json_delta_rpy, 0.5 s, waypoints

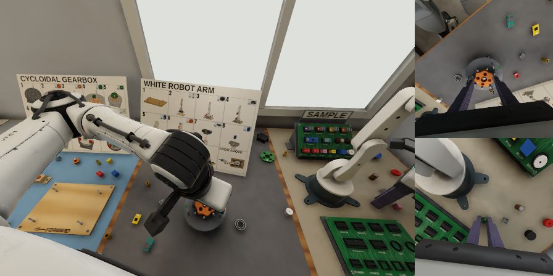R 519 -421 14, 0 0 -100, 74 -67 0, 17. L 326 85 80, 25 -5 -97, 17 99 -1, 60. Base. Head 18 44. Camera 148 25 494, 69 22 -69, 31 -95 0

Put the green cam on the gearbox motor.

{"right": {"position": {"x": 0.0, "y": 0.1, "z": 18.0}, "grip": 0.00}, "left": {"position": {"x": 0.0, "y": 0.1, "z": 17.0}, "rotation": {"roll": 0.1, "pitch": 0.0, "yaw": 0.0}, "grip": 0.48}, "base": {"forward": -0.1, "left": 0.0, "turn_left": 0.0}, "head": {"pan": -0.1, "tilt": 0.0}}
